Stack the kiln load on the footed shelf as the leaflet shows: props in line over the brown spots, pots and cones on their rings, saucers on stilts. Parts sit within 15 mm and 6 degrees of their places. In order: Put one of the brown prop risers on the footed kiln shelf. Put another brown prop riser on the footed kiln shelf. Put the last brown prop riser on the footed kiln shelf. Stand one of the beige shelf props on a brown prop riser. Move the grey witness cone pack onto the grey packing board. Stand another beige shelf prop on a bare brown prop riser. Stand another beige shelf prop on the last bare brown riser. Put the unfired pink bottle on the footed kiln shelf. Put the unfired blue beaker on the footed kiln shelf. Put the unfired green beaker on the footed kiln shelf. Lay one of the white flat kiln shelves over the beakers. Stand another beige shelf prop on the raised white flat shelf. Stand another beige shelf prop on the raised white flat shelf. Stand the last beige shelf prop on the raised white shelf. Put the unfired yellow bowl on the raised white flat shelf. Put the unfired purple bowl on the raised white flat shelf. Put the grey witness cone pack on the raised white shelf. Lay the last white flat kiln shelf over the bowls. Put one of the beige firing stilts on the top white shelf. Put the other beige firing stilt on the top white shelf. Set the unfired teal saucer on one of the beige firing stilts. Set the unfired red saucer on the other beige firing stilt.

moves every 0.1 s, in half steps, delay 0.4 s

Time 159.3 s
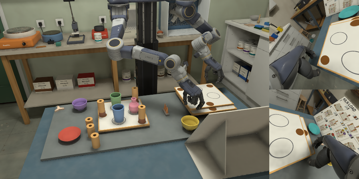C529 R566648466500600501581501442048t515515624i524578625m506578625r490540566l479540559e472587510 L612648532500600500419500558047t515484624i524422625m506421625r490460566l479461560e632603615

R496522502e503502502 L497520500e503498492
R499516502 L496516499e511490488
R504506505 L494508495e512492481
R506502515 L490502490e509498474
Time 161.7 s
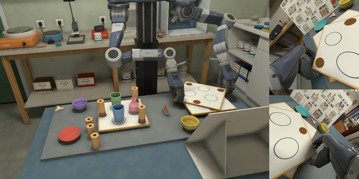C529 R552652494500600499520499402047t514518624i522585625m506576625r490541559l479541553e467603521 L623652510500600501479499598052t510489624i523420625m506424625r490460559l479460553e649577603

Rt499495500 L499498502t500508501i501495501m500496501r500502507l500502505
Rr500498504 L499498502t500510501m500495501r500502506
Rr500500502l500500502 Lt500509501l500501504
Rr500500502 Lt500502500r500500502l500500502
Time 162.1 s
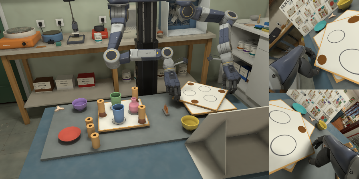C529 R548653496500600499517499401042t516520624i523579626m506575625r490541559l478541553e464605523 L626652509500600500483500599036t515478623i523427625m506426624r490458558l478458552e650573603

Lt500499500r500500502
R496498502i501499500r500501501l500501501 L495498504t500498500r500500502l500500502
Rr500501501 Lr500500502
Rr500501501l500501501 Ll501500501
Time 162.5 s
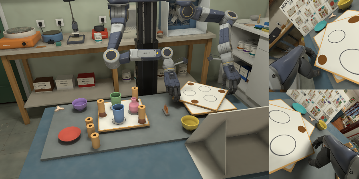C529 R548653496500600499517499401047t515516624i523578626m507578626r490539564l479538558e464605523 L626652509500600500483500599049t515486625i524422626m506422625r490460563l478460557e650573603

Ll501501501
hold
R498504499t500503500i499498500m500498500 L500504503t500497500i499502500m500501500
R496514492503496500500t500508499i499496499m500496499r500500499l500500499 L502514504500498500500t500492499i499504499m500503499r500500498l500500499
R497518490t501513498i499493499m500493498r500500497l501500497 L502518504500496500500t500497500i500502500m500501500r499500500l500500499
